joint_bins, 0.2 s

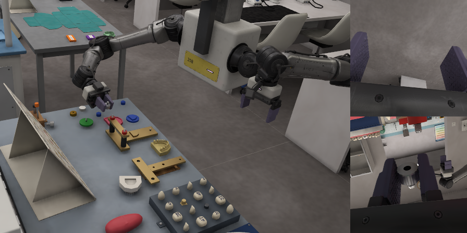R joints 58 43 -68 96 -50 48 -70, 526 -78 137, -4 95 -32, -100 -4 0, 25. L joints 18 109 -1 118 114 -98 26, 333 474 346, 0 0 -100, 0 -100 0, 94. Torso joints 343. Base. Camera 1318 1039 948, -63 -58 -52, -73 67 13

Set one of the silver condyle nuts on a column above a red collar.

117 118 138 116 146 151 103 1 128 128 128 128 128 128 128 255 128 128 128 128
